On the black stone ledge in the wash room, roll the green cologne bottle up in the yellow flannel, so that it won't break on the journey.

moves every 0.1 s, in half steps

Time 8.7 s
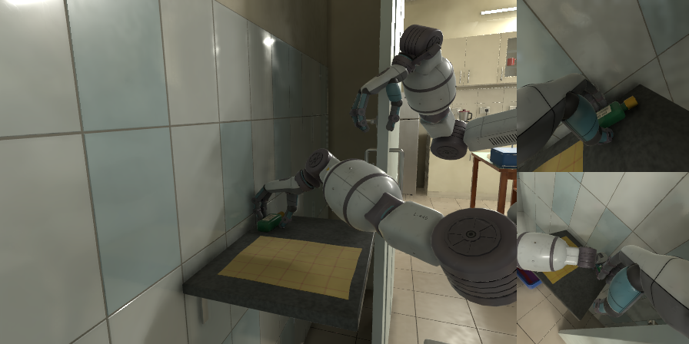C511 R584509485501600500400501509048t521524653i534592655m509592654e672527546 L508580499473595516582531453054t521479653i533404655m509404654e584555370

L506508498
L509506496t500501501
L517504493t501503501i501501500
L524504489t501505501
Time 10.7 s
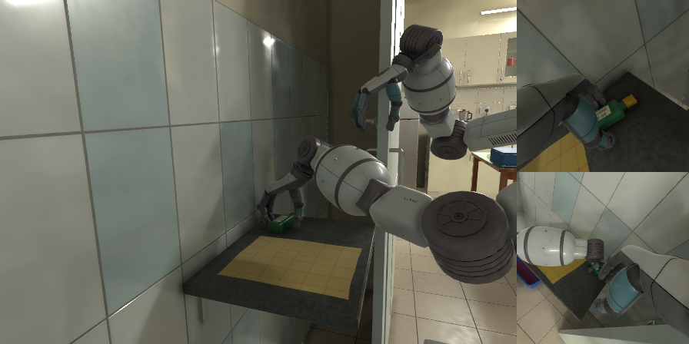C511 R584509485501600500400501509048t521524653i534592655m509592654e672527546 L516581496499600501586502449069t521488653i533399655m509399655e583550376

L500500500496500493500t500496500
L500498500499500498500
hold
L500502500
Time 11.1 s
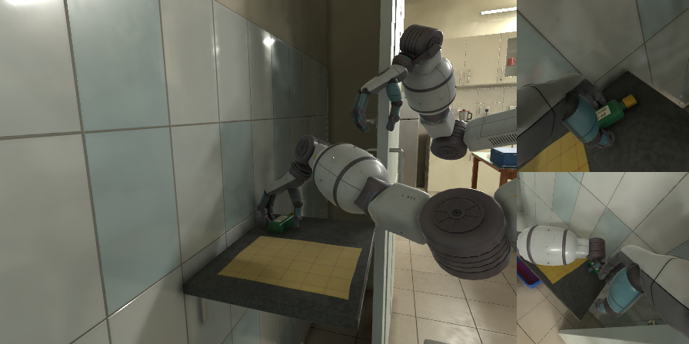C511 R584509485501600500400501509048t521524653i534592655m509592654e672527546 L516581496500600500586500449066t521486653i533399655m509399655e583549378

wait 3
L497502499
Le496494498
hold
hold
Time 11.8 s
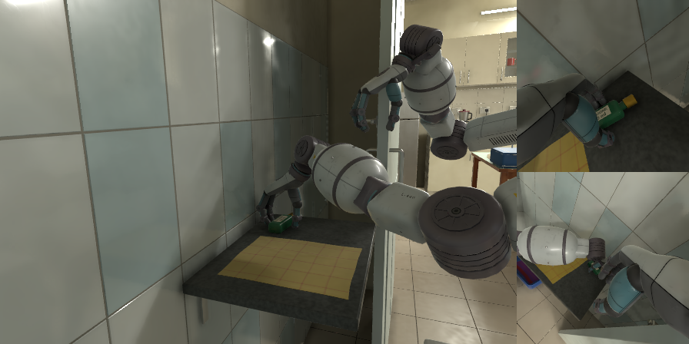C511 R584509485501600500400501509048t521524653i534592655m509592654e672527546 L515581496500600500586500449066t521486653i533399655m509399655e582548377

hold
Lt500497500i500503500m500504500
Lt500495500i500505500m500505500
Lm500505500
Lt500496500i500505500m500505500
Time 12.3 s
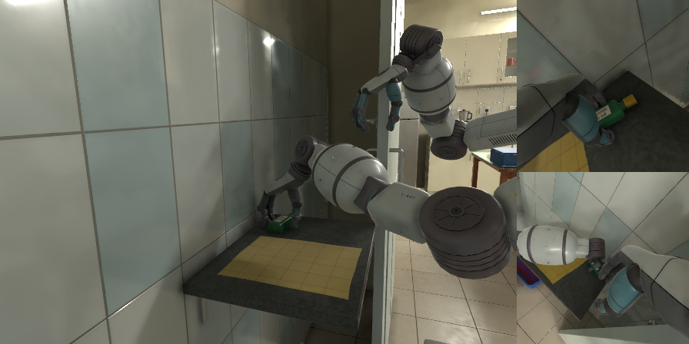C511 R584509485501600500400501509048t521524653i534592655m509592654e672527546 L515581496500600500586500449058t521482653i533403655m509403655e582548377

Lt500496500i500505500m500505500
Lt500496500i500506500m500505500
Lt500496500i500506500m500505500
Lt500496500i500506500m500505500
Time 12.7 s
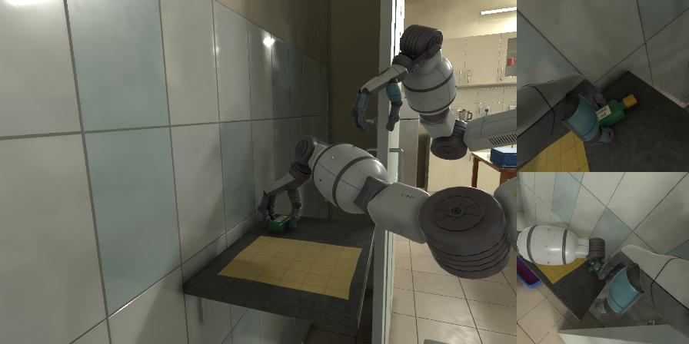C511 R584509485501600500400501509048t521524653i534592655m509592654e672527546 L515581496500600500586500449047t522478653i533410655m509409655e582548377

Lt500496500i500506500m500505500
Lt500496500i500501500m500505500
Lt500496500m500505500
Lt499500500i500502500m500501500
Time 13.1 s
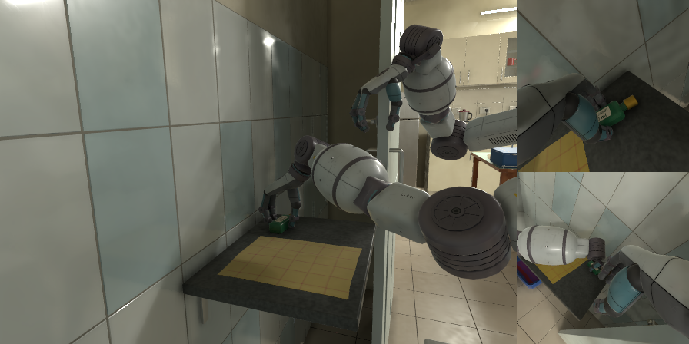C511 R584509485501600500400501509048t521524653i534592655m509592654e672527546 L515581496500600500586500449040t522474653i534413655m509415655e582548377

Lt500492499i500507499m500504499
Lt501483497i499511498m499508497
Lt502476495i499512497m499511496
Lt502477494
L502498499t502475494i499513497m500512496
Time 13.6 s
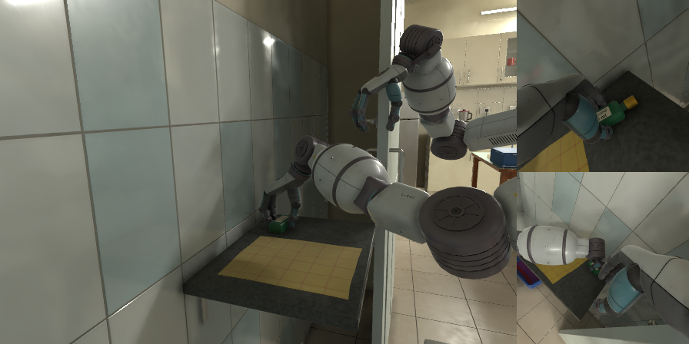C511 R584509485501600500400501509048t521524653i534592655m509592654e672527546 L515581496500600500586500449036t521472653i534416655m509416655e582548377

L500496500
L502488499t502476494m499513496
L505474497
L505460479
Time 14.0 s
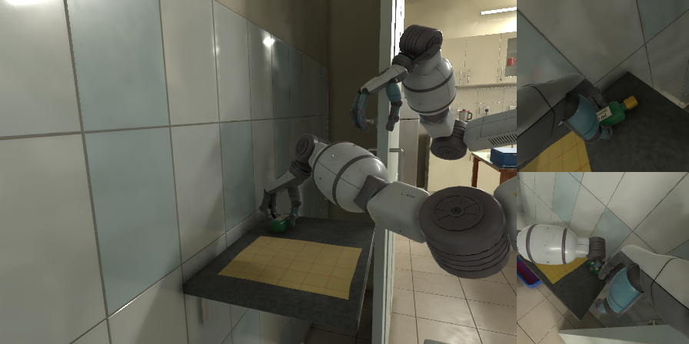C511 R584509485501600500400501509048t521524653i534592655m509592654e672527546 L516579495500600500586500449036t521473653i534416655m509416655e582548377

L505448453500498500500
L501452430500496500500
L497464413499494498500
L490482403499494498500e491502419
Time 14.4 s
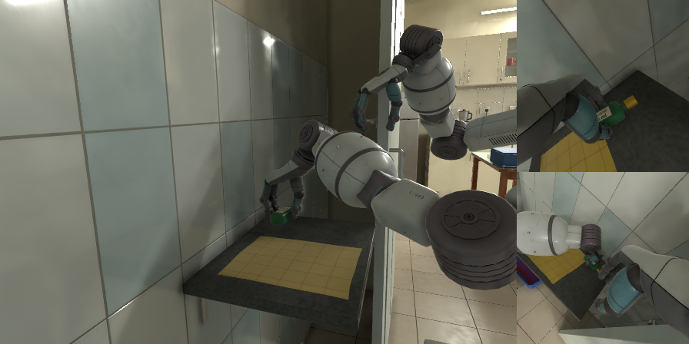C511 R584509485501600500400501509048t521524653i534592655m509592654e672527546 L516570482500600500587500451036t521473653i534416655m509416655e580547366

L485492402499494498500e494502412
L483500400499494498500e500506413
L483502400499494498500e505508417
L483502400500494500500e506504416
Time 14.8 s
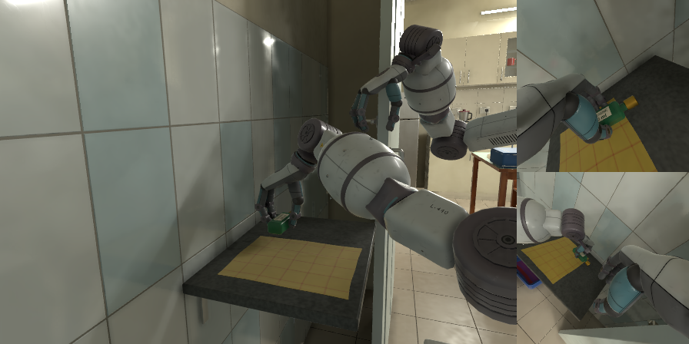C511 R584509485501600500400501509048t521524653i534592655m509592654e672527546 L513570462500600500589500455036t521473653i534416655m509416655e579549348

L486506404499492498500
L487516412499494498500
L488526429499496498500
L492532445
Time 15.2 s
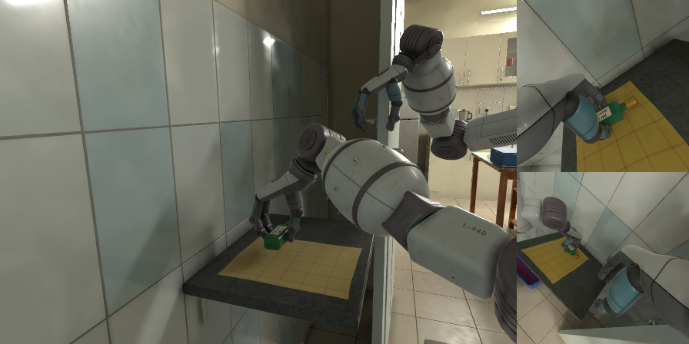C511 R584509485501600500400501509048t521524653i534592655m509592654e672527546 L510573443500600500591500459036t521473653i534416655m509416655e582550332

L494528463500498500500
L498518479
L500508493
hold
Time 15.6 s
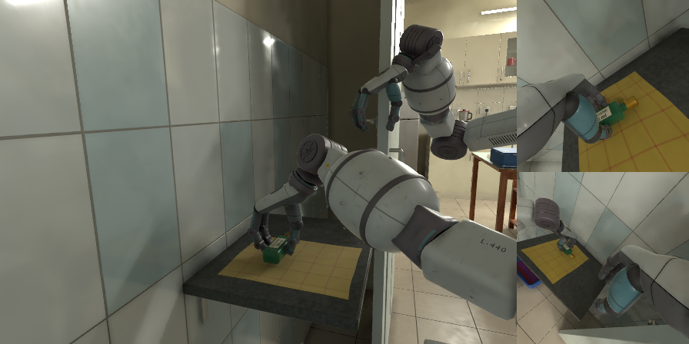C511 R584509485501600500400501509048t521524653i534592655m509592654e672527546 L509577438500600500591500459036t521473653i534416655m509416655e584552327

hold
hold
hold
L502498499
hold
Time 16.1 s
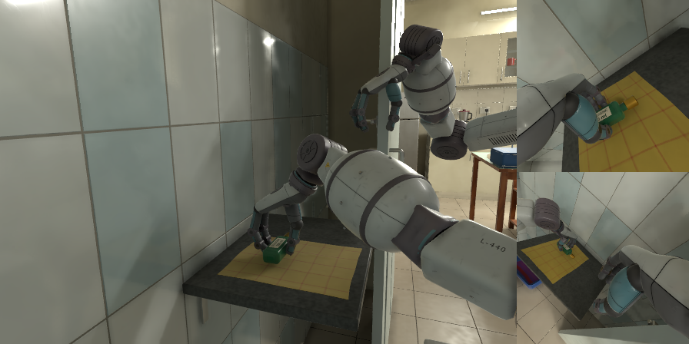C511 R584509485501600500400501509048t521524653i534592655m509592654e672527546 L509577438500600500591500459036t521473653i534416655m509416655e584552327

Lt503476494i498513496
hold
hold
L504502502
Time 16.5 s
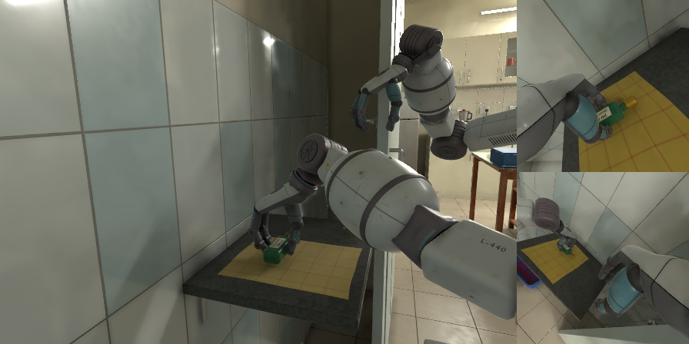C511 R584509485501600500400501509048t521524653i534592655m509592654e672527546 L509577438500600500591500459036t522473653i534416655m509416655e584552327

L511508505
L511512505500502500500
L505510504
L500508500
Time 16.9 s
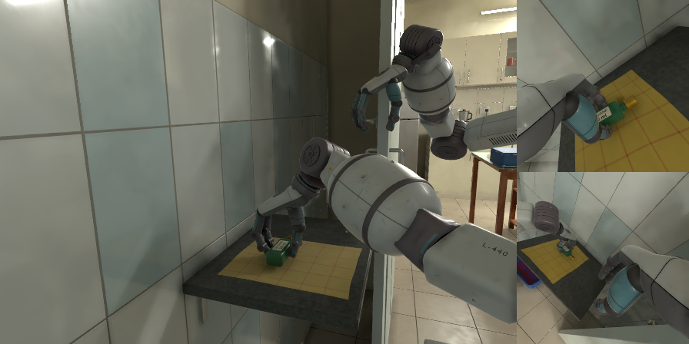C511 R584509485501600500400501509048t521524653i534592655m509592654e672527546 L511579439500600500591500459036t522473653i534416655m509416655e585553327

L500508500
L502506499
L502504499
L500502500
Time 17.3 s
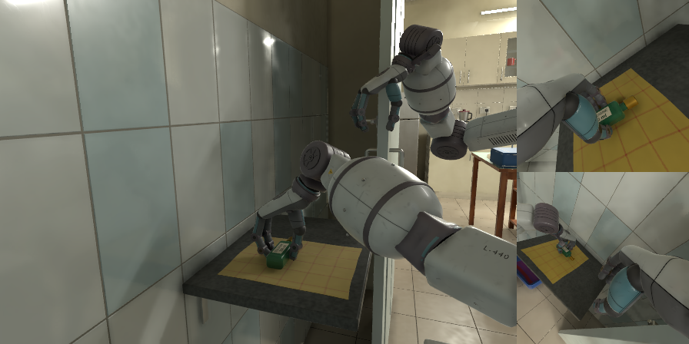C511 R584509485501600500400501509048t521524653i534592655m509592654e672527546 L511581439500600500591500459036t522473653i534416655m509416655e585554327

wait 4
L500500500
hold
hold
L500500500
hold
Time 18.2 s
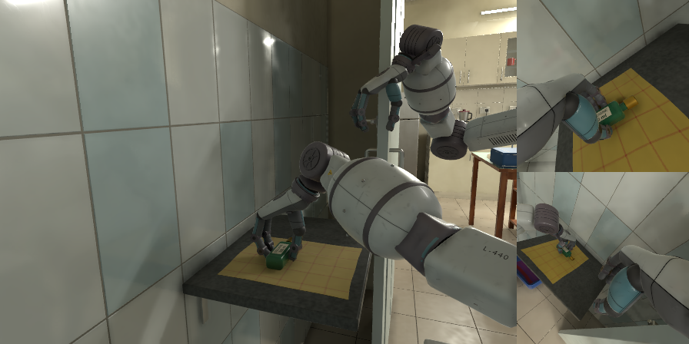C511 R584509485501600500400501509048t521524653i534592655m509592654e672527546 L511581439500600500591500459036t522473653i534416655m509416655e585554327

hold
hold
R494514492e507492507 L502500499t501487498i499507499m500506498
R487530485500502500500e514482514 L503500498t501500500i500501500m500501500
R479552476498504501500e518476517 L505500497t500501500i500499500m500499500
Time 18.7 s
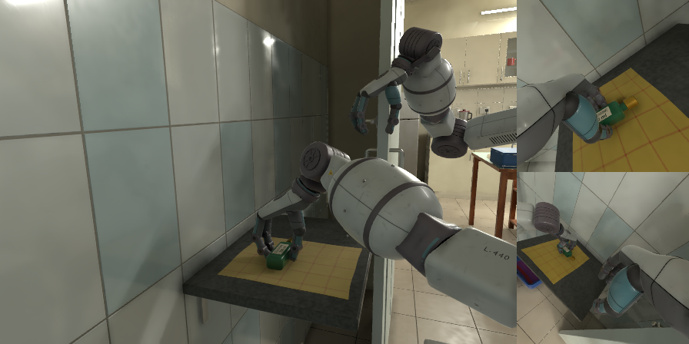C511 R583511484501600500400501509048t521524653i534592655m509592654e673525547 L511581439500600500591500459037t522473653i534416655m509416655e585554327

R472568466498506501500e505498504 L504496499
R468582459498506501500e491528487 L502484499t500500499i500499500m500499500
R464590457498506501500e488548479 L502468499i500499500m500499500
R464588457499506503500 L504450492t500504500i500495500m500495500
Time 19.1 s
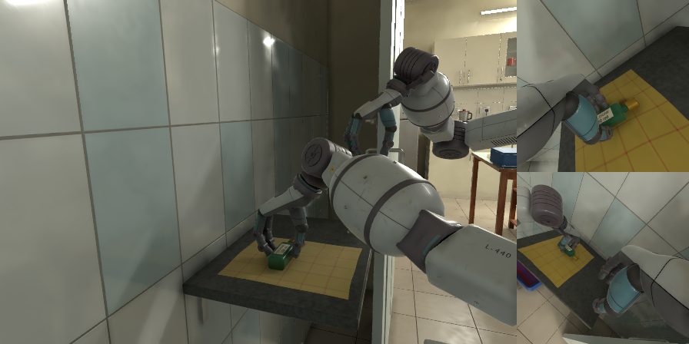C511 R576528475501600499401501514048t521524653i534592655m509592654e672529546 L512578438500600500591500459041t522476653i534414655m509414655e585553327

R467588457499506503500 L514442481500504500500t499505500i500494499m500493499
R468588456498506501500 L531458453500508500500t499503500
R465588456498506501500 L546482428502512499500t500499500
R464588454499506503500 L553498418503514498500t500497500i500499500
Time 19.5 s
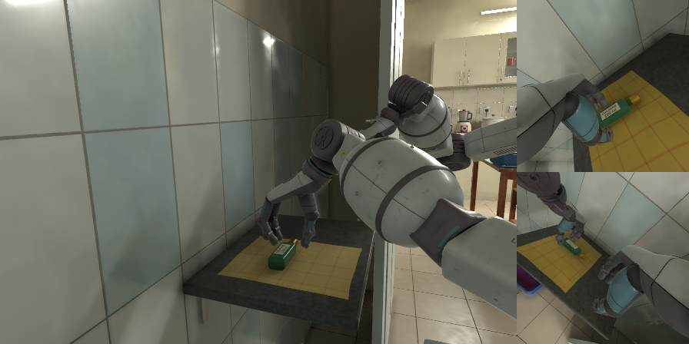C511 R569547466501600498402501519048t521524653i534592655m509592654e668539539 L518570430500600500589501454051t521479653i534408654m509408654e586551317

R464588454499504503500e486542468 L554502415503514498500e538488395
R467588457498504501500 L555504417502512496500e541482396
R466586460498506501500 L555506420502512496500e544480400
R468578459499506503500e484552455 L548520432502510496500e545484412
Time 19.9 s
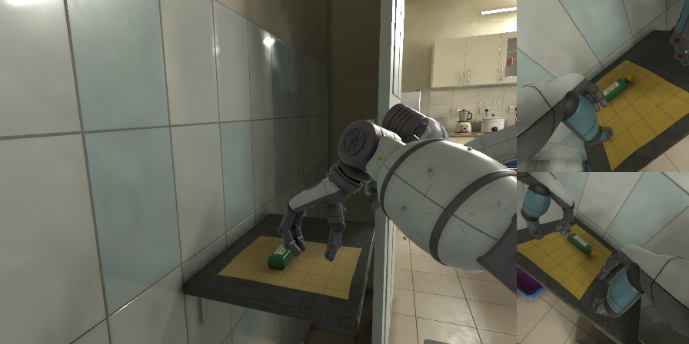C511 R562565457500600497403501522048t521524653i534592655m509592654e665548531 L529570413500600502584501446048t522477653i534408654m509407654e595548295

R470570462499504503500e488554453 L539534443501506497500
R475552471499504503500 L526536460
R483536478 L516528477
R491516490 L506516491
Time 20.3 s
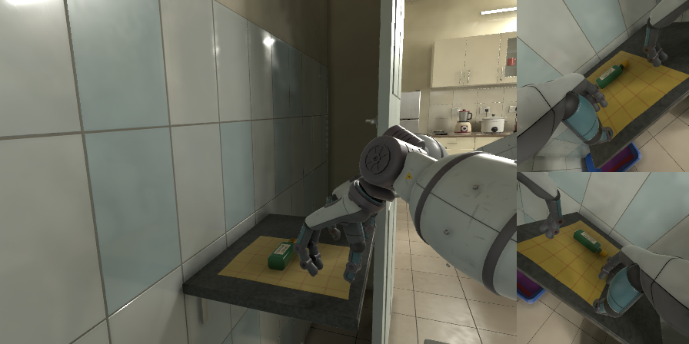C511 R557577450499600497403499525048t521524653i534592655m509592654e663556524 L535576404501600503583500444048t522477653i534408654m509407654e602546284

R498506497500500500500
L500500500
hold
R500502500 L500502500
R496510501500496500500 L499516503
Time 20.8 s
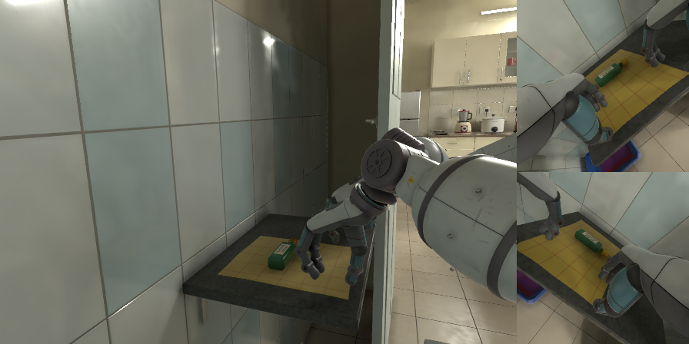C511 R556577450499600497403499525048t521524653i534592655m509592654e662557523 L535577403502600503583500444048t522477653i534408654m509407654e602546284

R492520498500494500500 L499530506503500501500
R492524498500496500500 L499532506
R496520498 L499524503
R500514500 L500514500
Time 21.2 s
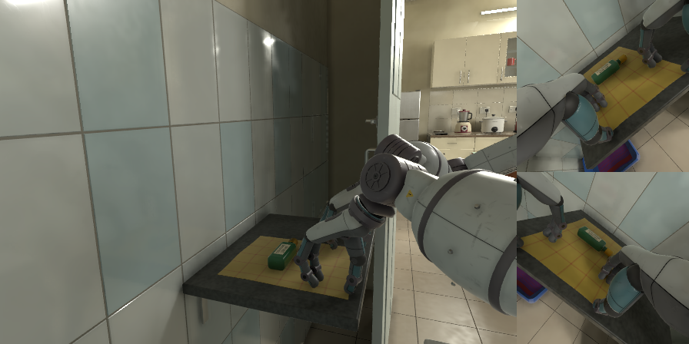C511 R555582450499600497402500522048t521524653i534592655m509592654e663558522 L535583404502600504583501444049t522477653i534408654m509408654e603549284

R501512502 L500512500
R500512500
R499512498 L500510500t500496500i500501500m500502500
Rt500500501 Lt500493500i499503500m500503500
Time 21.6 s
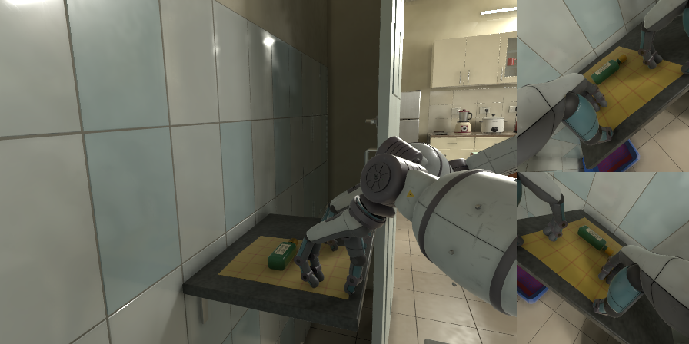C511 R555583450498600497403499522048t521524653i534592655m509592654e664559522 L535583404502600504583501444048t521476653i534408654m509407654e603549284

Rm501501500 Lt501492499
Lt501494499m500503500
Lt500495500i500501500
Lt500499500m500501500
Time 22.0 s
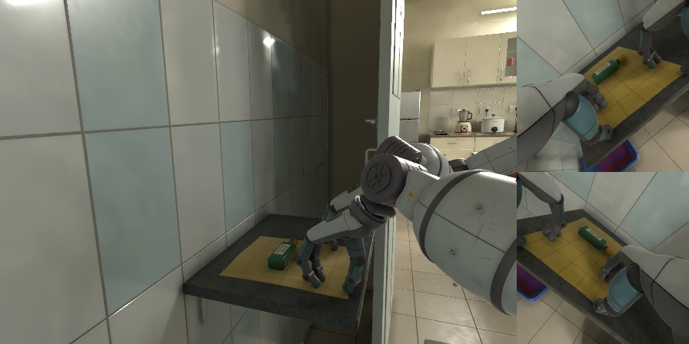C511 R555582449499600496402500522047t521525653i534592655m510592654e663559522 L536583404502600504583501444040t522472653i533411654m509411654e603549284

R497512502t501503500i500496500m500497500 L497508502t500495500i500502500m500502500
R494510502501500497500t501505500i500495500m500495500 L495508503499500498500t501489498i500505499m500505499
R492510503i500495500 L493508504t501485497i500507499m500507498
R489510502t500505500i500495500m500496500 L491508504t501486497i500507499m500507498
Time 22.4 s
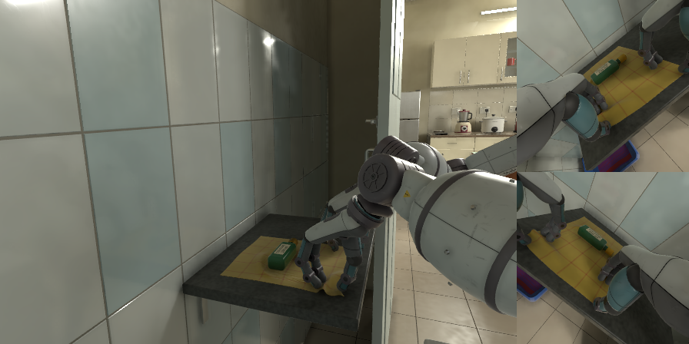C511 R554583450500600496402501522040t522527654i534587654m509588654e663558522 L535583405502600503583500444024t522461651i533417653m509416652e603549285

R494508502t500505500i500495500m500496501 L492508503t500492498i500505499m500506499
R494508502i500495500m500496500 L495508503t500495499i500504500m500504500
R492508503t500506499i500495500m500496500 L493508504497500499500t500496500i500504500m500504500
R491508501t500507499i500495500m500495500 L493508504
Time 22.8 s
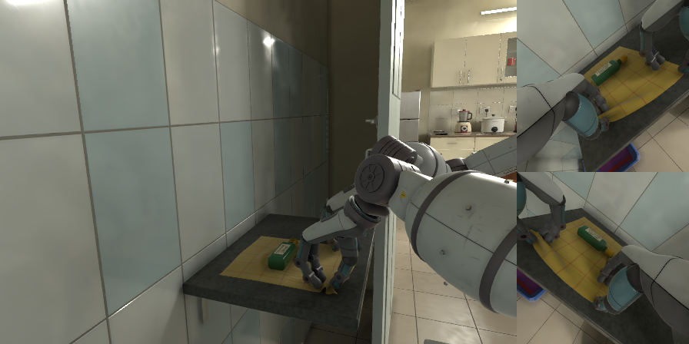C511 R553582450500600496402501522032t521530653i534581655m509583654e662558521 L533583406502600503583500444011t523454650i533423653m509422652e602550286

R491508501i500495500m500496500 L495510503t500496500i499503500m500503500
R492508503i500495500m500496500 L495510503t500496499i500503500m500504500
R492508503t500504500i500495500m500496500 L494510502t500496499i500503500
R492508503t500504500i500495500m500496500 L494510502t500497499m500503500
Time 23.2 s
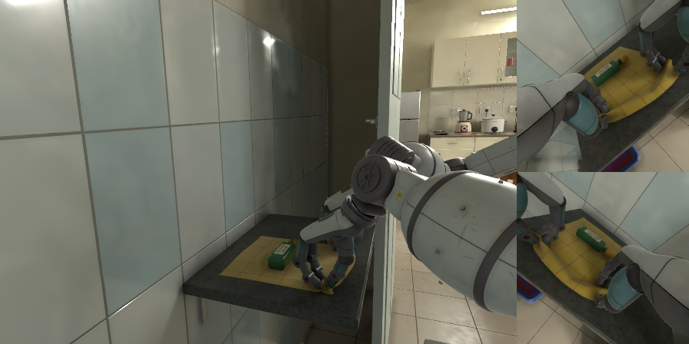C511 R552583450500600496402501522022t522534653i534575655m509577654e661558521 L532583406502600503583500444002t523450649i533427652m509427652e601550287

R491508501t500505500i500495500m500496500 L494510502t500497500i500502500m500502500
Rt500506500i500495500m500496501 L493510504m500502500
R491510501t500506500i500495500m500496501 L493510504t500498500i500501501
R491508501t500508499i500495500m500495500 L492510503t500497500i500501501m500502501
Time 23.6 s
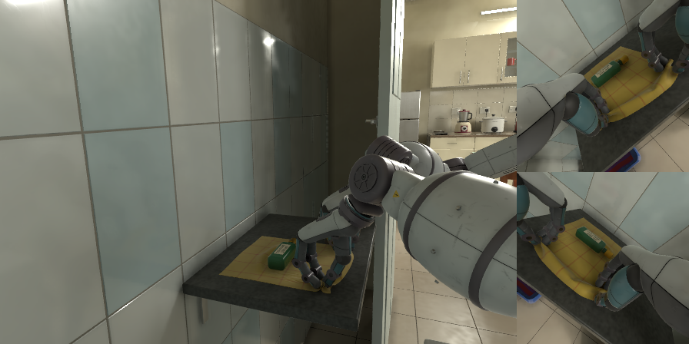C511 R551582451501600496402501522014t521536654i534569655m509572655e661557521 L532583407502600503583500444000t523448649i533431652m509429651e601550288

R492510503t500509499i500494500m500495500 Lm500502500
R494508502500500500500t500508499i500494500m500495500 Lt500495499i500501500m500502500
Rt500507500i500494500m500495500 L497510502t500494499i500502500m500502500
Rt500505500m500495500 Lt500494498m500502500
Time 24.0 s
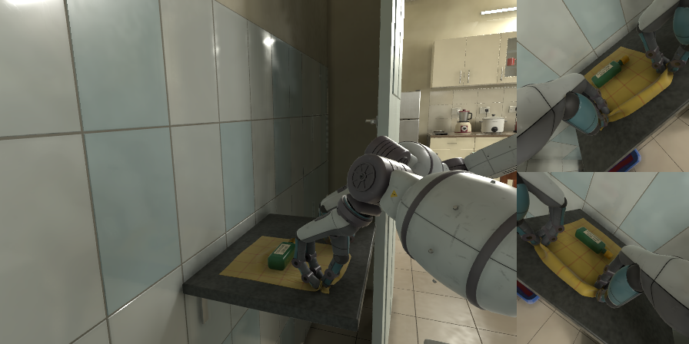C511 R550582451500600496402501522000t521544654i534563655m510566654e660557520 L531583407502600503583500444000t522448650i533431652m509431652e601551289

R500508500t500505500m500495500 Li500503500m500502500
Rt500507500m500495500 Lt501493498i499504500m500503500
hold
Rt500507498i499497499m499497499 L500510500
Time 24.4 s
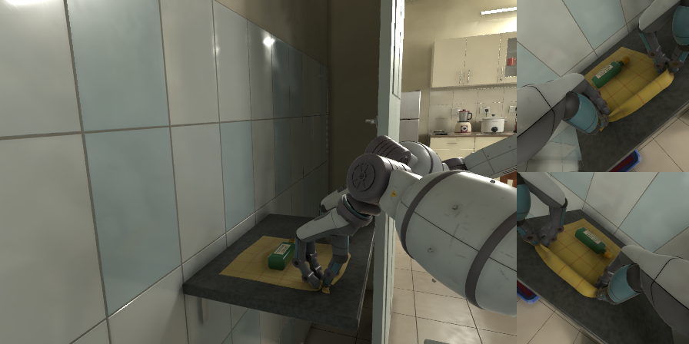C511 R550582451500600496402501522000t522546655i534562655m510563655e660557520 L531583408502600503583500444000t522449651i533432653m509433652e600551289

R498502501t501515495i498494498m498493497 L498502501t501491497i500504499m500503499
R497490502t502521492i497491496m498490495 L496492501
R489478505t502522492 L491480504
R486468507t502521493 L486470507t501491497i499505498
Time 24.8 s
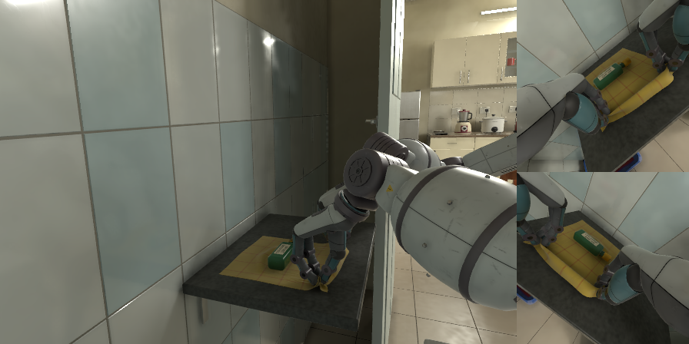C511 R548579451501600496402501522000t521547654i534562655m509562655e659556520 L529580408502600503583500444000t522448651i533432654m509433653e600550290

R486472507 L486472507
R487478506 L487478506m499504498
R491488504m499490495 L492488503
R496496501 L496496501
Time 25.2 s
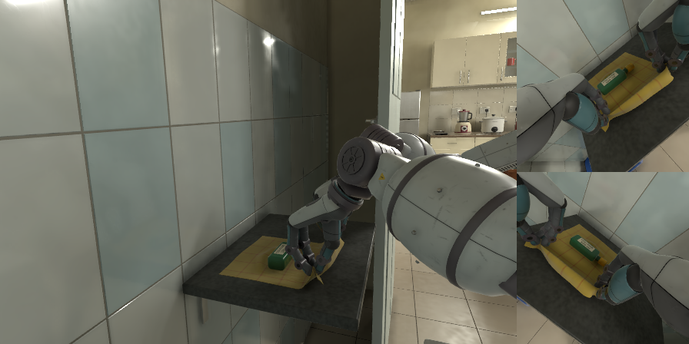C511 R546575453501600496402501522000t522547654i534562655m509562655e657554520 L527576409502600502583499444000t522448651i533432653m508433652e597549292

hold
hold
hold
R491492504502502506500 L489490505501500502500
R480484509503504512500 L475480512
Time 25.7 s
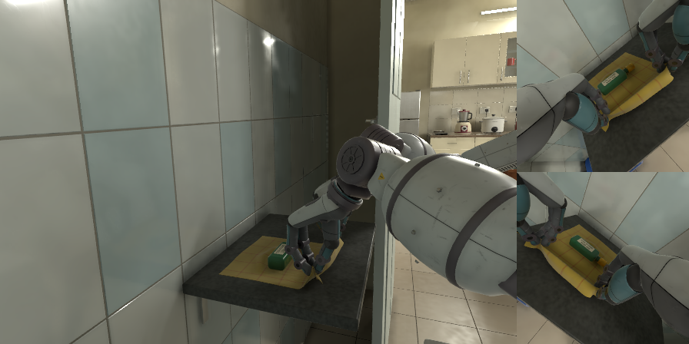C511 R546575452500600497402501522000t522547654i534562655m509562655e657554520 L527576409502600502583499444000t522448651i533432653m508433652e597549293

R467470515506508520500e494488502 L457466519502500503500
R456464520510512525500e491488501 L445460525503498505500
R444466524511514531500e492494496 L434462528503498505500
R439480524511514534500e493504490 L429478531503500505500
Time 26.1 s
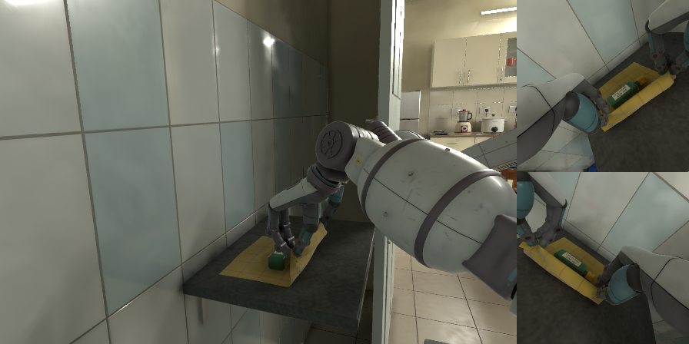C511 R536568457482598503406482529000t522547654i534562655m509562655e655552520 L515568414500600505583503444000t522448651i533432653m508433652e591548301

R432494529509514535500e498514487 L424496534502500506500
R430510528509514535500e499522481 L426512533502500506500
R434526528508514533500e502528477 L435524529502500506500
R444538524508512530500e503532476 L446534524502500506500
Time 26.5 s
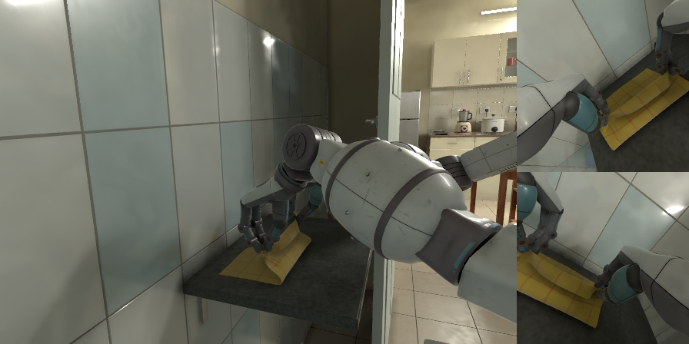C511 R520568463461591512417459537000t522547654i534562655m509562655e654555516 L500569421497600506583506444000t522448651i533432653m508433652e586548312

R458548516506510523500e506534477 L462544516
R471550510502506518500e510532479 L473546511502500503500
R481548508502504513500e510528483 L483544507502500503500
R489540505502504511500 L490536507
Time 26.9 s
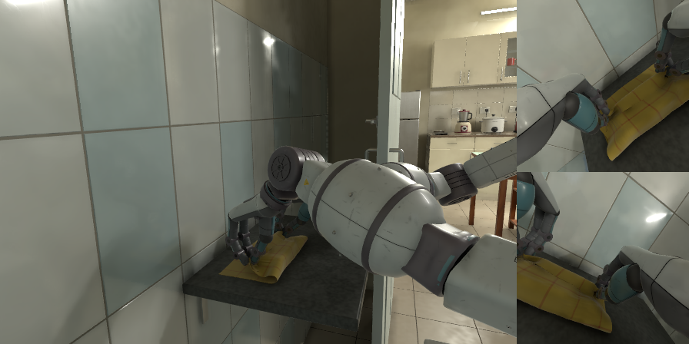C511 R513578466450585517425448540000t522547654i534562655m509562655e656561512 L494578424495600507582508444000t522448651i533431653m508433652e586551317

R494522502502502506500 L495520503
R498508501 L497506499
hold
hold
